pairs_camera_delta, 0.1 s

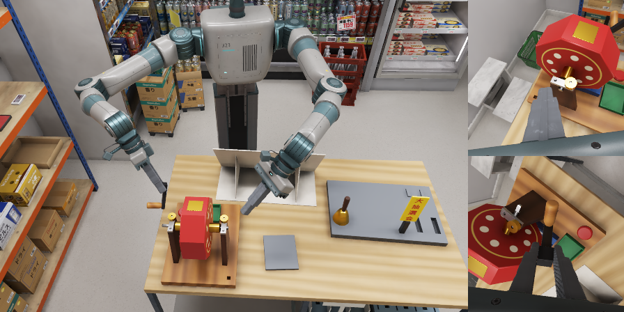R -251 106 1233, 42 79 45, -30 -35 89, 23. L 38 169 1116, -57 74 34, -45 -63 63, 0. Base. Camera 1216, -3 -69 -72

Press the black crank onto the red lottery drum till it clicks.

R: position x=-23 y=+51 z=-6 rotation rx=+6.6 ry=+9.8 rz=+0.7 grip=-23 | L: position x=+0 y=-1 z=-1 rotation rx=-0.1 ry=+0.0 rz=-0.1 grip=+1 | base forward=+0 left=+0 turn_left=+0.0
